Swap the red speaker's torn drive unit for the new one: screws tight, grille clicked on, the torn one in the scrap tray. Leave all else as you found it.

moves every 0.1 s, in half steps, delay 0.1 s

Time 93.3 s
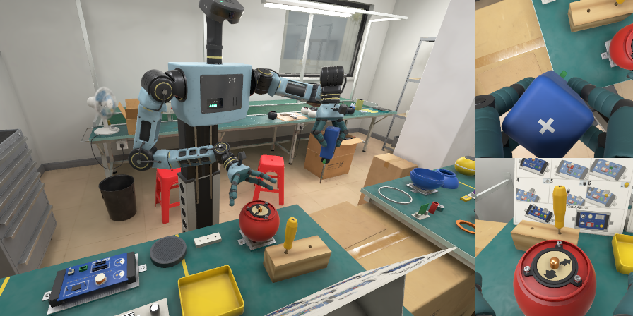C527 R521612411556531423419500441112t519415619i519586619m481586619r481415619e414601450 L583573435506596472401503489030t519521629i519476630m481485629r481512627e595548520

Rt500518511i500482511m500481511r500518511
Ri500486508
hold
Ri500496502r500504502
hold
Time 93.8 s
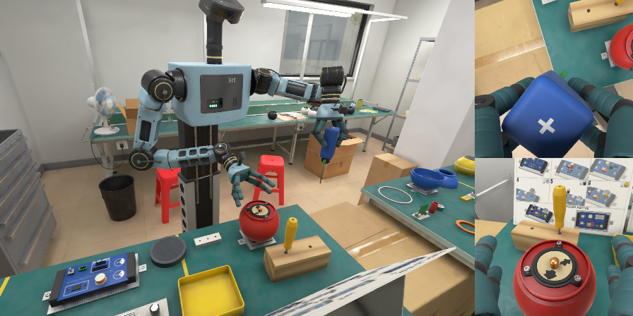C527 R521612411556531423419500441112t519433631i519568630m481567630r481432630e414601450 L583573435506596473401503489030t519521629i519476630m481485629r481512627e595548520

R496498500501500502500t500505500i500494501m500494501r500506501
R487484493519502514500t500512500i500487500m500487500r500513500
R477468483539502529500t500512500e527506494
R453462469553502537500t500511500i500489500m500489500r500511500e530506483
R428466453555502538500t500511500i500489500m500489500r500511500e524504473
R401478441542512527500t500511500i500489500m500488500r500511500e490496478
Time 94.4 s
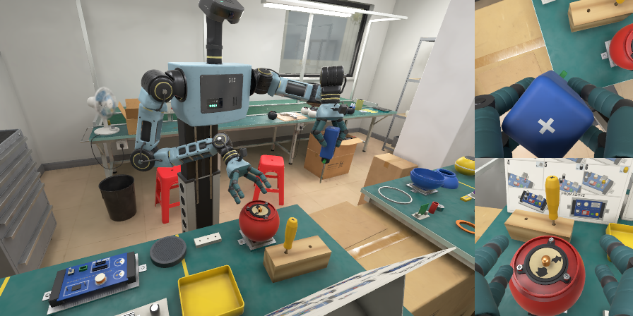C527 R517609408549551430418500442091t519447631i519554631m481554631r481446631e416602449 L583573435506596472401503489030t519521629i519476630m481485629r481512627e595548520

R382490429524522514500t500511500i500489500m500488500r500511500e456486488
R370500424510528506500t500511500i500489500m500489500r500511500e428476499
R365506419504530503500t500511500i500489500m500488500r500511500e415468504
R366510417502528503500t500511500i500489500m500488500r500511500e416462506
R368512416501528502500t500512500i500488500m500488500r500512500e421460510
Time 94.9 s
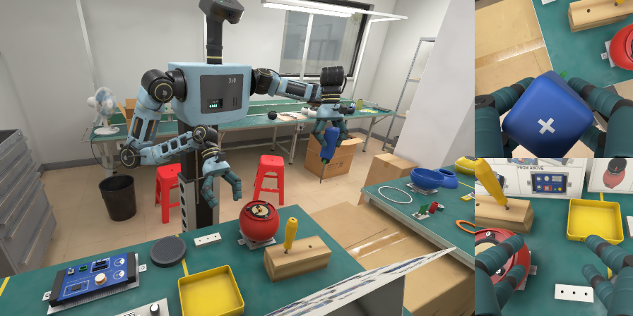C527 R494608393534569437411501454060t519463631i519539632m481538631r481461632e406598447 L583573435506596472401503489030t519521629i519476630m481485629r481512627e595548520

R368512416501528502500t500512500i500488500m500488500r500512500e428458515
R366510417501528502500t500508500i500488500m500488500r500512500e437460519
R365510418499528503500t500506500i500494500m500494500r500506500e447462520
R365510418499528503500t500504500i500494500m500495500r500506500e457466517 L497496502
R365512419501530502500t500507498i500490497m500491497r500509497e468472513
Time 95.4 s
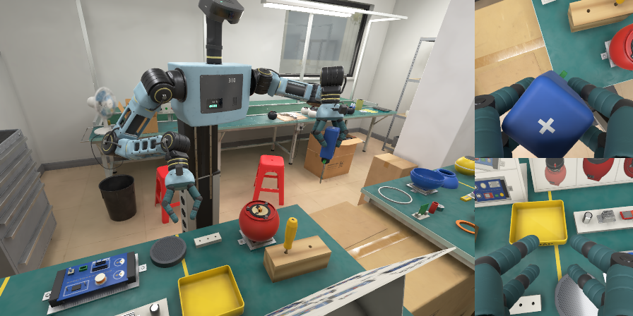C527 R466610374521571433404501471029t519478631i519523632m481522631r481476632e390589450 L583573435506596473401503489030t519521629i519476630m481485629r481512627e595548520

R366512417501530502500t500501500i500497500m500498500r500503500e477478508
R366514417501528502500i500499500e483484503
R366516417499528503500m500502501r500499501e488488495
R367518418492528502500e493494499
R367520418484528504500e499500503
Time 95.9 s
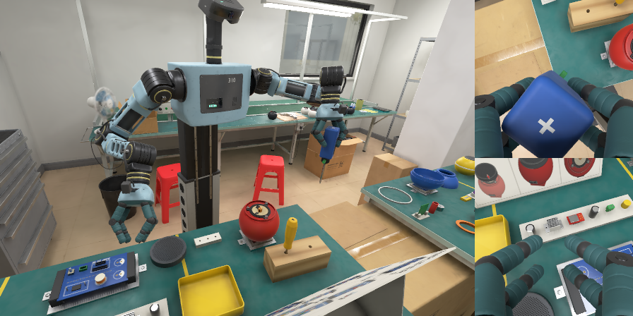C527 R438613356507572431400501491022t519481631i519519631m481519631r481480631e385584452 L583573435506596473401503489030t519521629i519476630m481485629r481512627e595548520

R366522421478526506500e505506504
R366524421473526506500e511510499
R366526421473526506500e516514491
R368528420473526506500e521518481
R369530422473526506500e527522471
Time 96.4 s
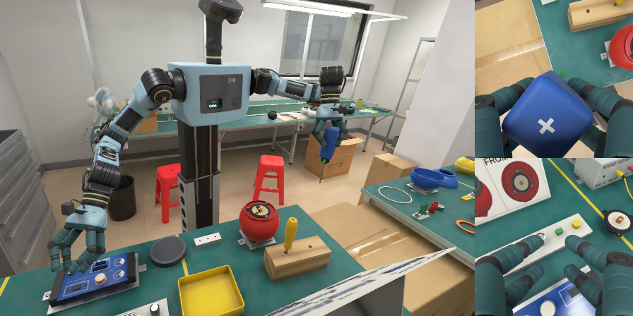C527 R409618337491562422400499510023t519480631i519519631m481519631r481481631e385585452 L582573435506596472401503489030t519521629i519476630m481485629r481512627e595548520

R370530424473526506500e533524461
R373528424473524506500e538524449
R377528427475524505500e544522439
R395524440480520505500e544518439
R420518455484516504500e540512445
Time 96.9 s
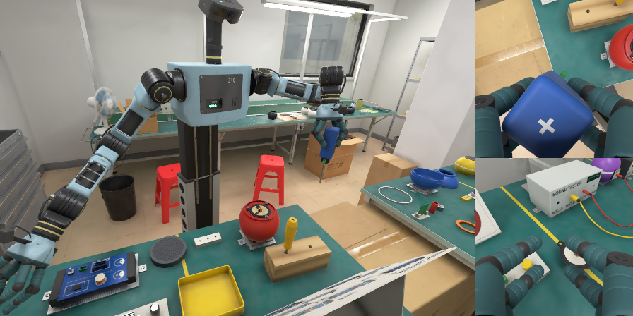C527 R382624319475546415404499528023t519480631i519519631m481519631r481481631e392589442 L582573435506596473401503489030t519521629i519476630m481485629r481512627e595548520

R451510475490510503500e528508464
R476504490494506501500e517506481
hold
hold
hold
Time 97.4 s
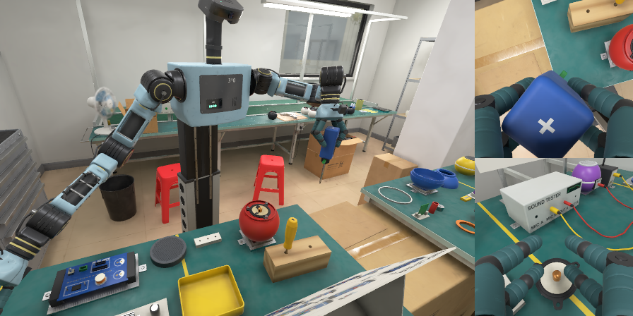C527 R371627313468539414406500535023t519480631i519519631m481519631r481481631e396590435 L582573435506596473401503489030t519521629i519476630m481485629r481512627e595548520

hold
R501498502
R499506498
R492524491
R486542483
R484550479
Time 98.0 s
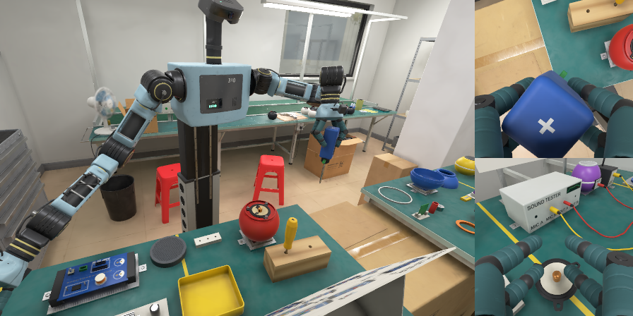C527 R371628312468539414406500535023t519480631i519519631m481519631r481481631e398591434 L582573435506596473401503489030t519521629i519476630m481485629r481512627e595548520

R488546482
R492536491
R496524497
R499518503
R499514503
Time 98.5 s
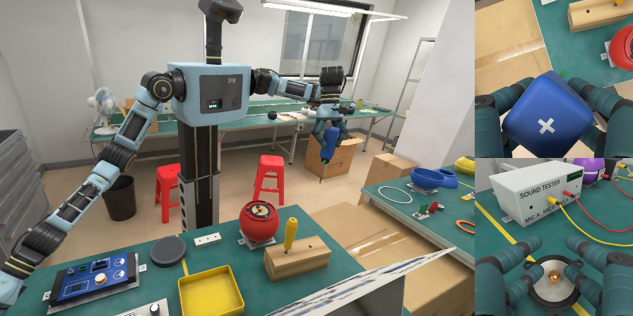C527 R368638308468539414406500535023t519480631i519519631m481519631r481481631e403590426 L582573435506596473401503489030t519521629i519476630m481485629r481512627e595548520

hold
hold
hold
Rt500506500i500495500m500495500r500505500
R500500504
Rt500506500i500495500m500495500r500506500
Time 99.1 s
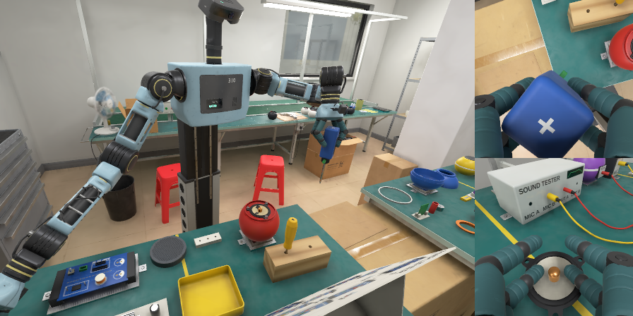C527 R368639308468539414406500535021t519481632i519519631m481519631r481481631e405590425 L583573435506596473401503489030t519521629i519476630m481485629r481512627e595548520

Rt500506500i500495500m500495500r500506500
Rt500506500i500495500m500495500r500506500
Rt500506500i500495500m500497500r500506500
Rt500506499i500495500m500500499r500502499
Ri500495500m500500499r500501499
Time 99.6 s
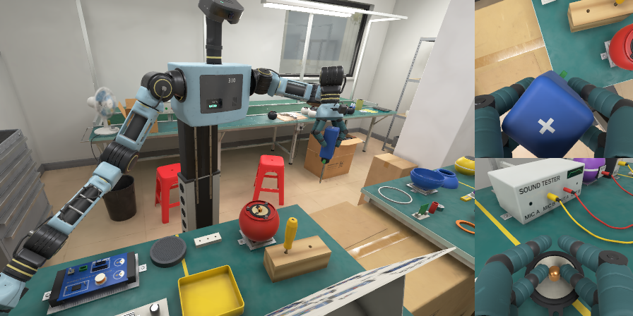C527 R368639308468539414406500535004t519491632i519511631m481514632r481487632e405591425 L583573435506596473401503489030t519521629i519476630m481485629r481512627e595548520

Rt500503500i500495500
Rt500502499i500497498m500494498r500506498
Rt500506497i500491495m500488496r500513495
Rt500503498i500496497m500493498r500508497
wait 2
R497492504
R497484504
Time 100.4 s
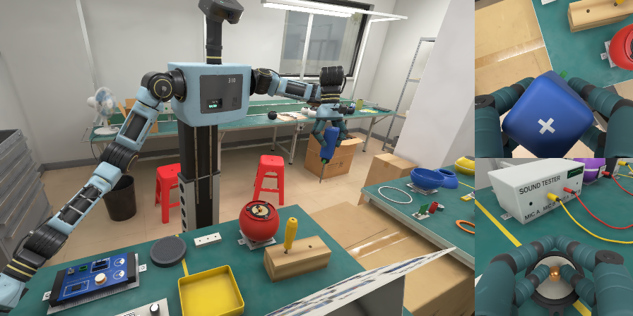C527 R368639308468539414406500535000t519495631i519508631m481514631r481488631e405591425 L583573435506596473401503489030t519521629i519476630m481485629r481512627e595548520

R499468503
R503450505498498501500t500502499r500507498
R514436513498482501500i500497499
R531430526500464500500
R564444544500448500500
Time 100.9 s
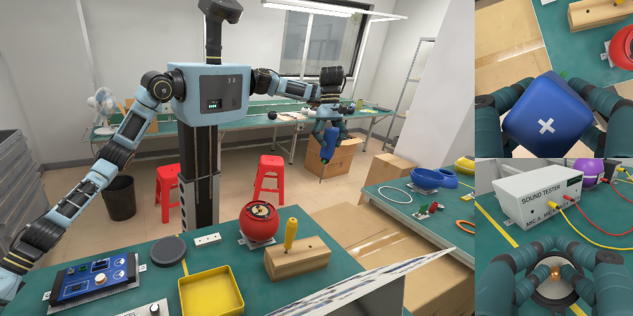C527 R369633309470539413406500533000t519495630i519508630m481514631r481488631e399590429 L582573435506596473401503489030t519521629i519476630m481485629r481512627e595548520

R593464560502440499500
R614482573502436499500
R624490577502436499500
R627496580501436497500
R626498578499438498500
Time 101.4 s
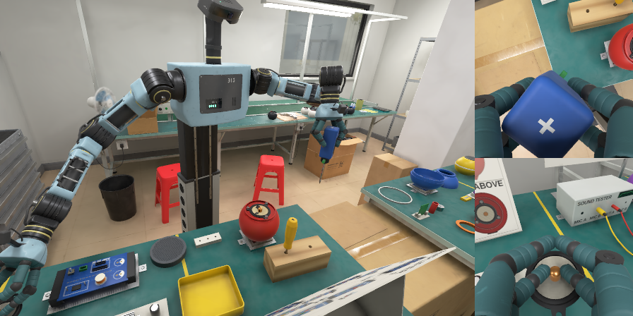C527 R388625321506539408400499493000t519495630i519508631m481514631r481488632e378576443 L582573435506596473401503489030t519521629i519476630m481485629r481512627e595548520

R625498579499440498500
R625498579499442498500e475452500
R625498579501442497500e481456490
R625498579502442499500
R625498579500442500500
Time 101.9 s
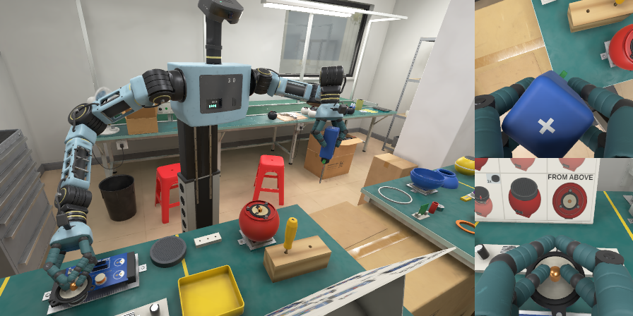C527 R416625337544539419412500452000t519495630i519508631m481514631r481488632e371565445 L582573435506596473401503489030t519521629i519476630m481485629r481512627e595548520

R624498577500442500500t500501499
R624496577499442498500
R624496577500442500500
R625498576502442499500
R625498576500440500500
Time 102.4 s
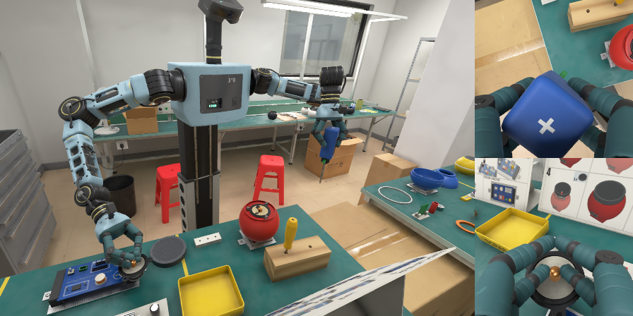C527 R443625354573539444439500421000t519494630i519508631m481514631r481488632e370558438 L582573435506596473401503489030t519521629i519476630m481485629r481512627e595548520

R625498576500438500500t500503500i500496499e528484415
R624500575500436500500
R618504571500436500500
R605512565500438500500i500496498
R581528551500442500500
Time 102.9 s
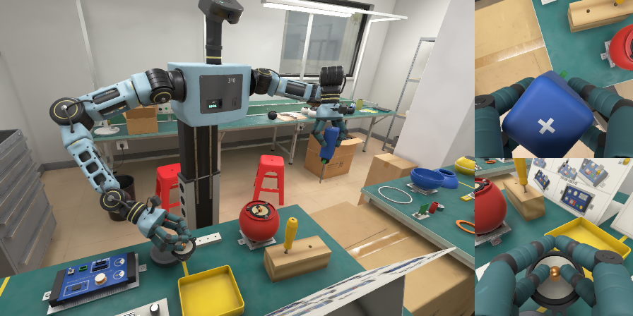C527 R471626371590539481480500402000t519495631i519508631m481514631r481488632e377556421 L582573435506596473401503489030t519521629i519476630m481485629r481512627e595548520

R557542537500448500500
R533552523499462503500t500502499
R514552513
R503540505
R499528503i500497499
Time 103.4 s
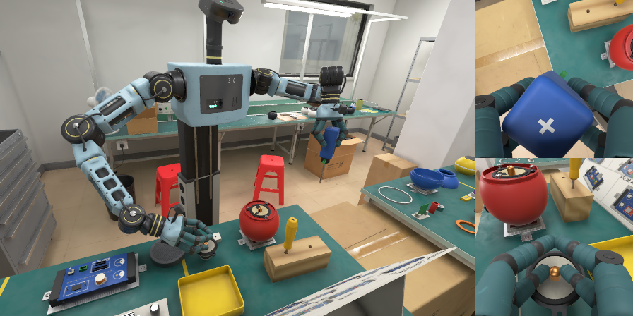C527 R484635379592539511512500401000t519495631i519508631m481514631r481488632e387567414 L582573435506596473401503489030t519521629i519476630m481485629r481512627e595548520

R499518503
R499514503t500501499
hold
Ri500496498
Rt500502499
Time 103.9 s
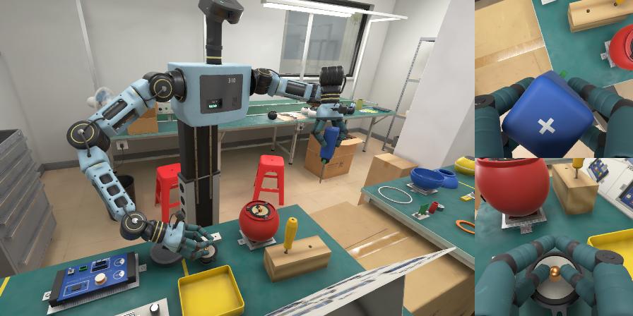C527 R484639379591539512513500401000t519495631i519508631m481514631r481488632e390571415 L582573435506596473401503489030t519521629i519476630m481485629r481512627e595548520

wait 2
Rt500501499i500498499m500494498r500506498
Rt500495500i500503500m500498499r500501499
Rt500489500i500509500m500502499r500495499
Rt500488501i500510501m500504500r500494500
Rm500504500r500494500
Rm500504500r500494500
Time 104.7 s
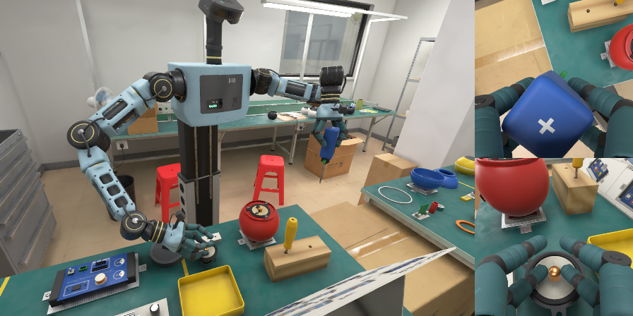C527 R484639379591539512513500401015t519484631i519515631m481516631r481485631e390571415 L583573435506596473401503489030t519521629i519476630m481485629r481512627e595548520

Ri500502500m500504500r500495500
Rr500496500
hold
hold
R499490503t500503500i500497500m500497501r500503501
R499478503r500504500
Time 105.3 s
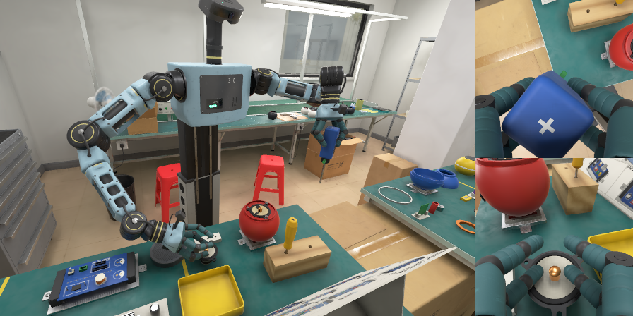C527 R484639379591539512513500401020t519482631i519518631m481519631r481480631e390571415 L583573435506596473401503489030t519521629i519476630m481485629r481512627e595548520

R499460503t500503500i500497500m500496500r500505500
R503446505499502498500t500504498i500495498m500495498r500505498
R516434516490516490500t500501500i500499500m500498500r500502500e467470519
R530424529480534481500m500499500e456486545
R545422544476550481500e454516578
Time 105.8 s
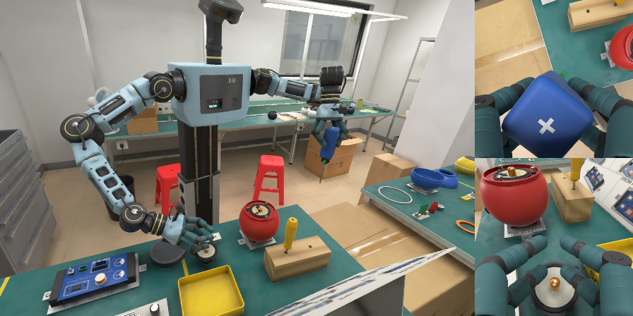C527 R485631380592538509510498401011t519486630i519514630m481514630r481485630e386565414 L582573435506596473401503489030t519521629i519476630m481485629r481512627e595548520

R554422552478560485500
R564422558487566498500
R572422558500566512500
R580428561515550531500e545556498
R583442561529528543500
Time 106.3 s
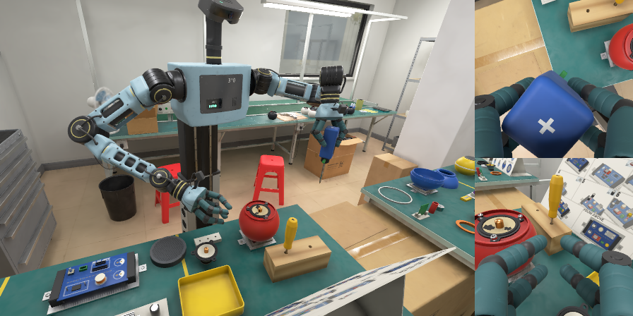C527 R497615389588532466469486406013t519486631i519515631m481514631r481485631e380573432 L582573435506596473401503489030t519521629i519476630m481485629r481512627e595548520

R575466561536500551500
R565486555537476553500
R555502549532456549500
R548512540526448543500
R532528528518460529500
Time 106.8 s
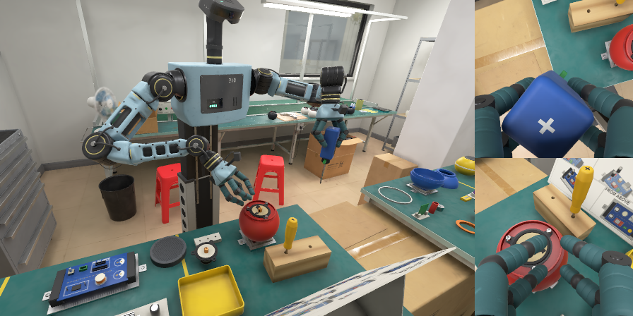C527 R513609401570567474470494405013t519486631i519515631m481514631r481485631e398580416 L583573435506596473401503489030t519521629i519476630m481485629r481512627e595548520

R519538517511476515500
R507532508
hold
hold
hold
